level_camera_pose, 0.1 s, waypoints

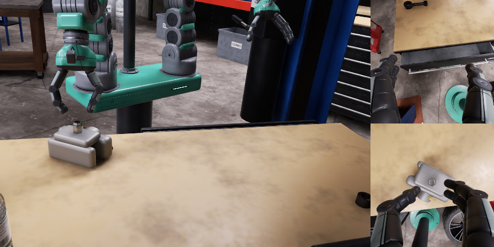R -239 346 784, 4 95 -31, -98 -1 -17, 44, tips 0 -31 145, 12 30 147, -12 30 147. L 319 231 1242, 9 72 -69, -100 4 -8, 126, tips 0 75 145, 12 -74 147, -12 -74 147. Camera 1350, 3 43 90, 100 -8 0
R440587446504595469402499483044t500500500i500500500m500500500 L580558561509572431400504492126t500500500i500500500m500500500

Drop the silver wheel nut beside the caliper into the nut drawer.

R441592444505595470402499483038t500505499i500497500m500497500
